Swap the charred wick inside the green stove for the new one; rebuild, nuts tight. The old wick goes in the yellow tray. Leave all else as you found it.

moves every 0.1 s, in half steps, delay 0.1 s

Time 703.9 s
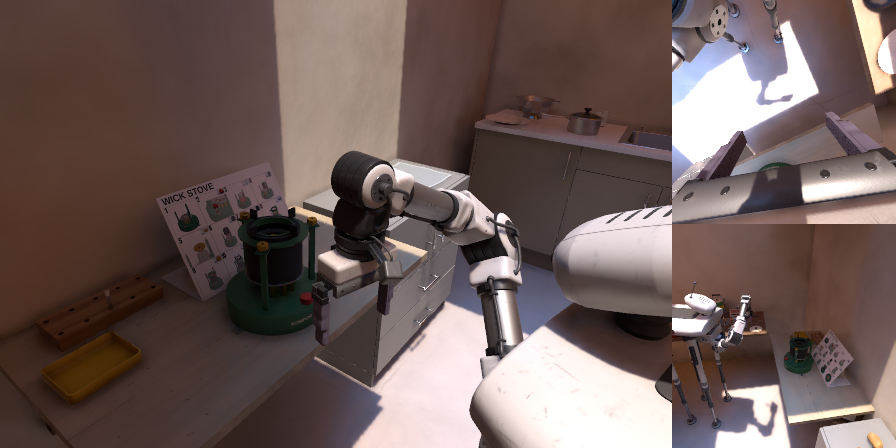C526 R510608386500600499421500439110e574594432

hold
R500498500
R500490500e500490500
R500480500e500478500
R500470500e500468500
R500462500e500462500
R500452500e498456499
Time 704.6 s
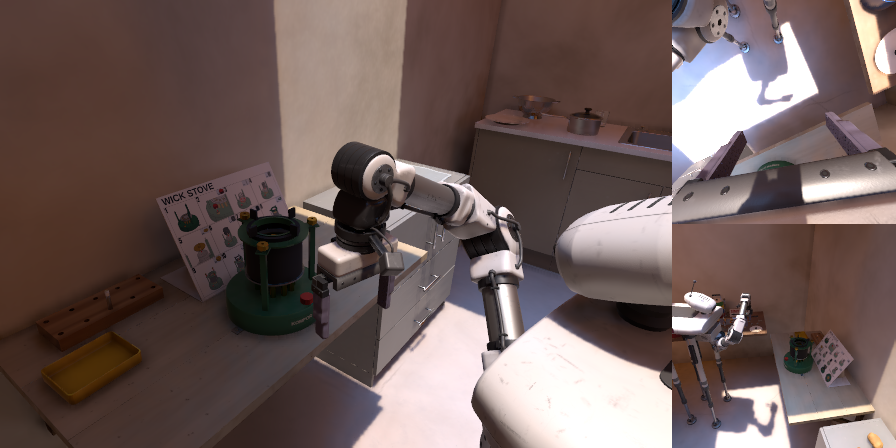C526 R510604386500600500421500439110e574590432

R500444500e497452497
R500450500e498454499
R500454500e500456500
R500458500e500456500
R500456500e500456500
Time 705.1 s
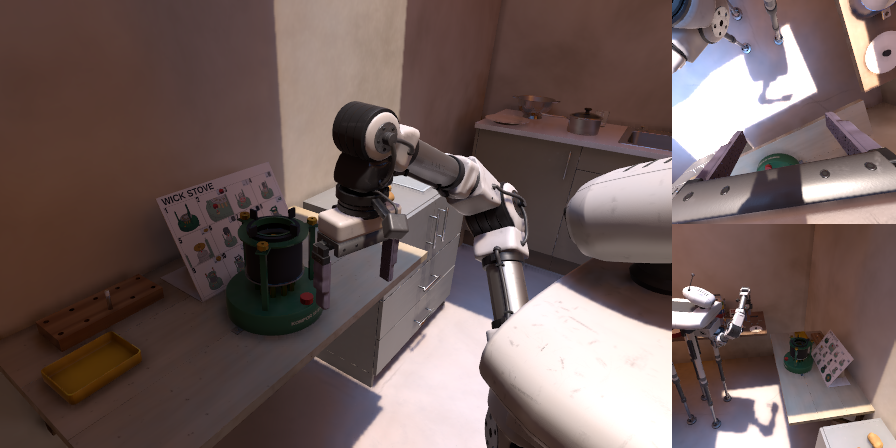C526 R510591386500600499421500439110e573578431

R500456500e500456500
R500458500e500458500
R500462500e502458501
R500460500e502458501
R500456500e500456500
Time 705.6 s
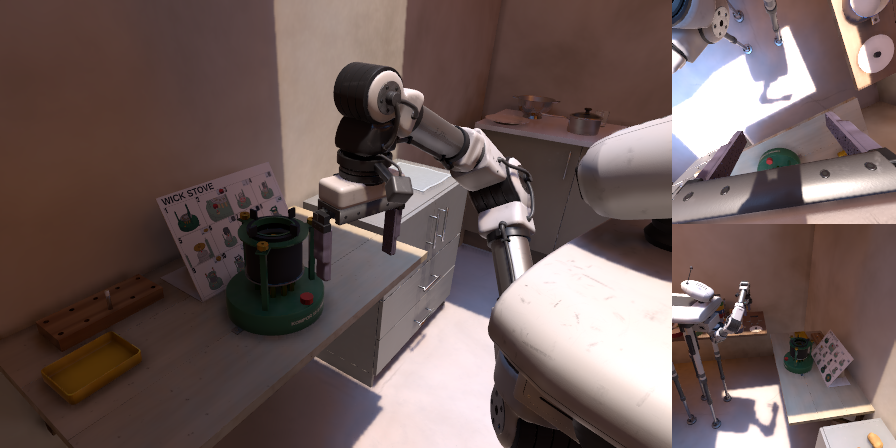C526 R510580386500600499421500439110e573567431

R500454500e498456499
R500456500e500458500
R500458500e500458500
R500458500e500458500
R500458500e500458500
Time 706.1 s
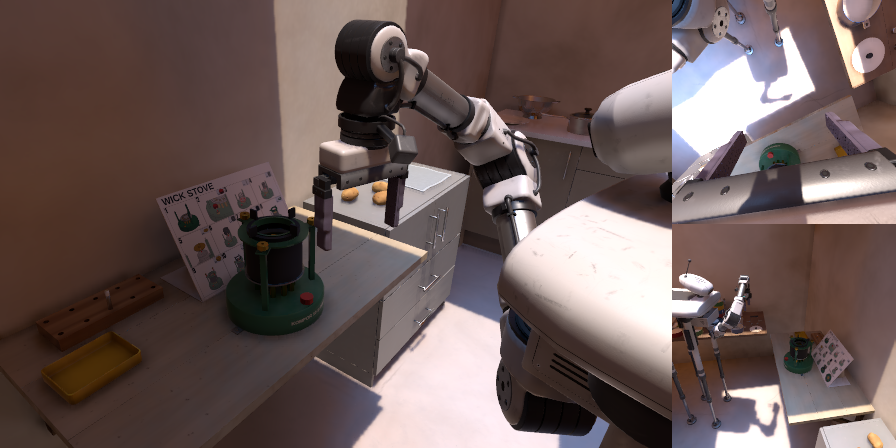C526 R510569386500600499421500439110e573556431

R500460500e500458500
R500460500e500458500
R500460500e502458501
R500456500e500456500
R500456500e500456500
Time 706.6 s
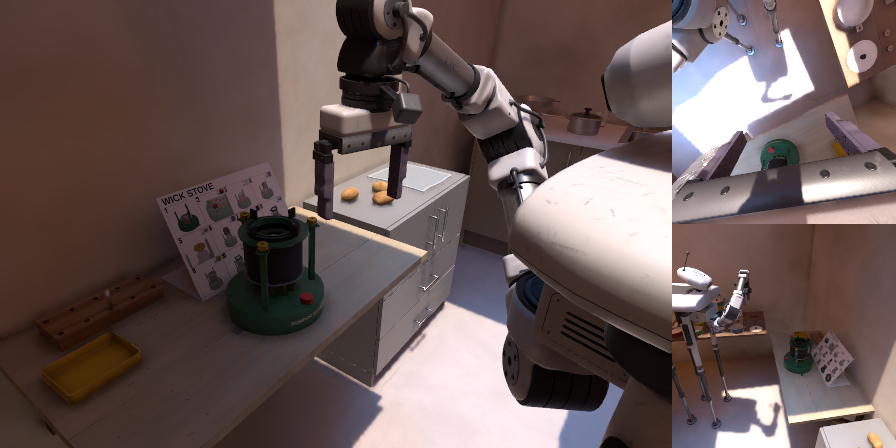C526 R510558386500600499421500439110e573544431

R500462500e502460501
R500472500e502464504
R500482500e502476504
hold
hold
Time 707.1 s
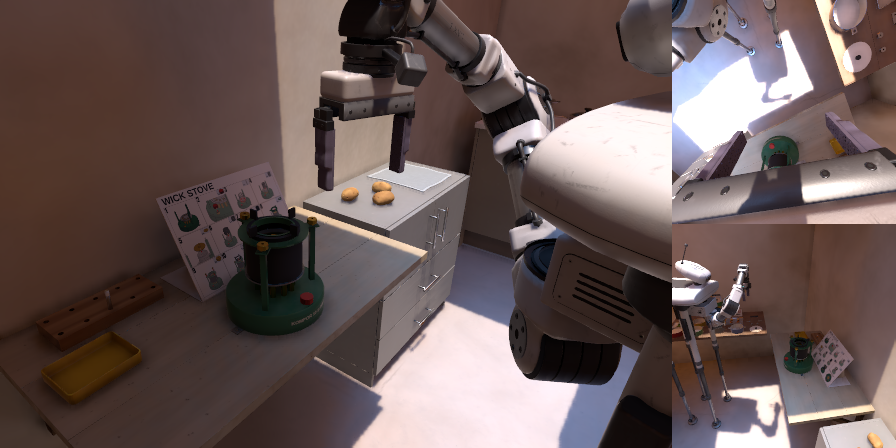C526 R510549386500600499421500439110e574535432

hold
hold
hold
B505499503
B515496507
B527494513
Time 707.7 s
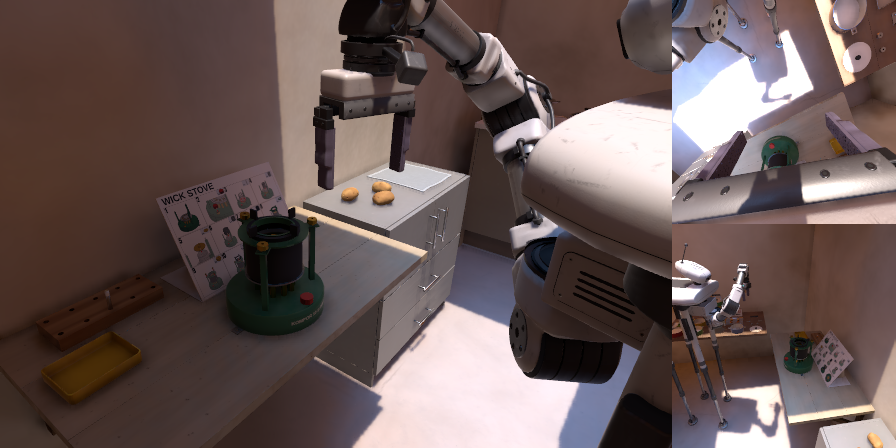C526 R510549386500600500421500439110e573535432

B538492518
B547490523
B555488527
B561487530
B565486531
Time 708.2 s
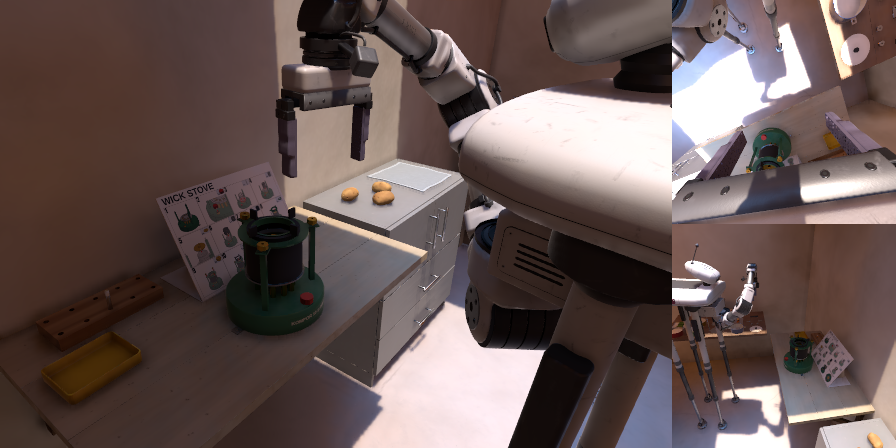C526 R496549397500600500425500433110e555535448

B567486532
B567486533
B565486532
B561487530
B556488528
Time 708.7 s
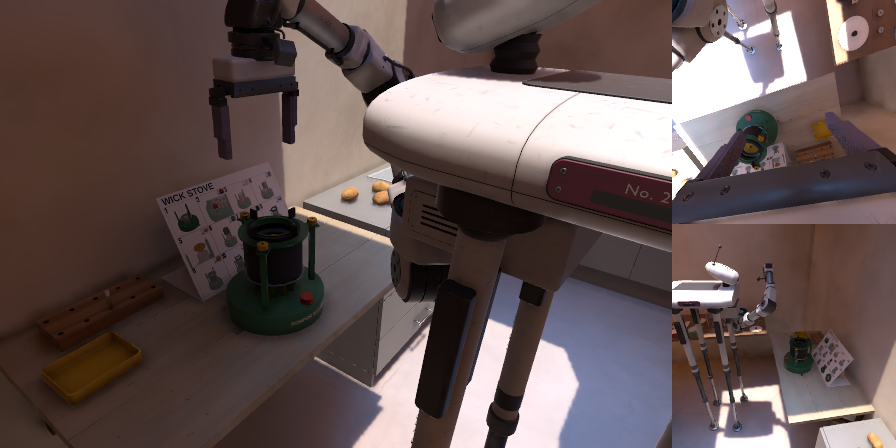C526 R470549415500600500434500425110e524535472

B549490525
B541491520
B531493515
B520495509
B508498504
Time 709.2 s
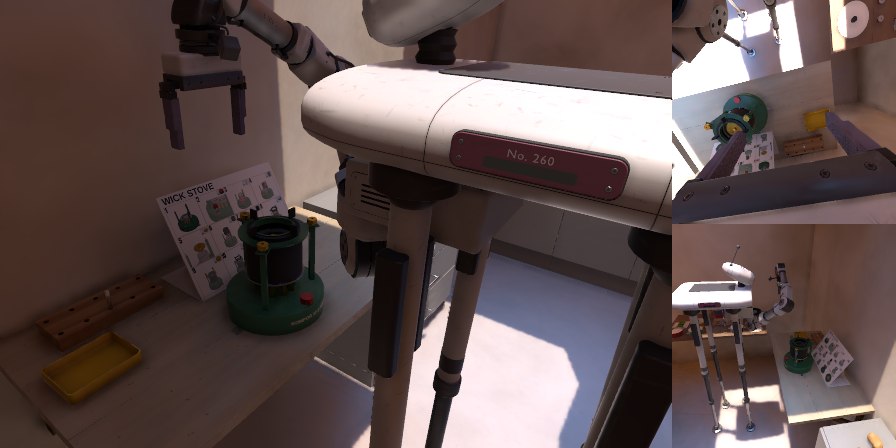C526 R450549426501600499440500420110e499535487

hold
hold
hold
hold
hold
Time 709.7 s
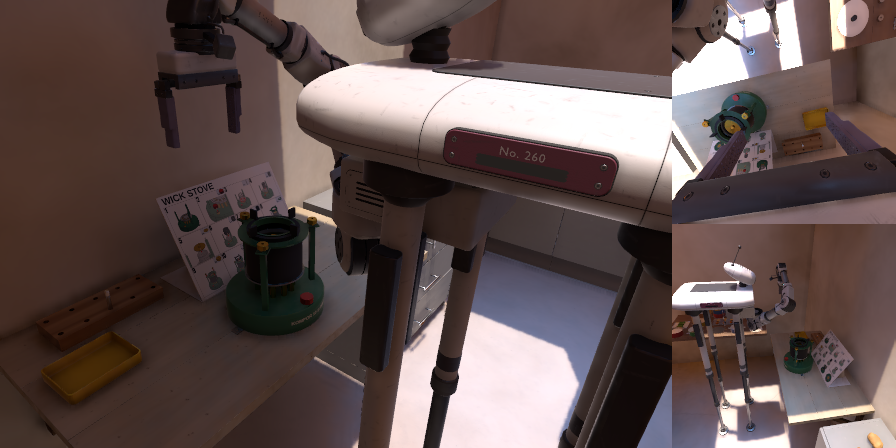C526 R449549426500600500441500419110e497535488

hold
E499501
E484515
E456540
E428566
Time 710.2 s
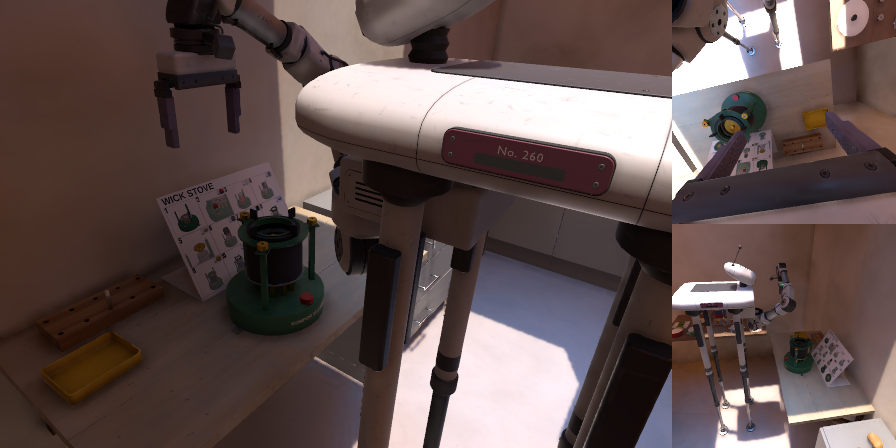C526 R449549426500600500441500419110e497535488

E414579
E424571
hold
hold
hold
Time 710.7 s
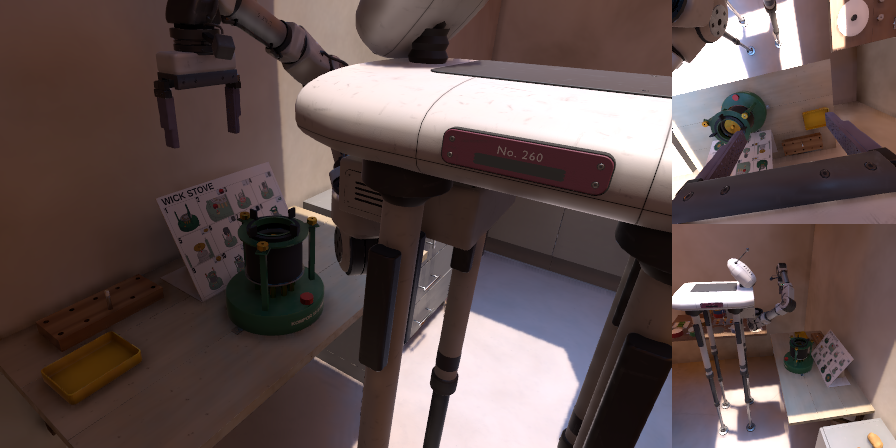C526 R449549426500600500441500419110e497535488

hold
hold
hold
hold
R503510518500500500460e514508511
R506524542500500500460e530520524
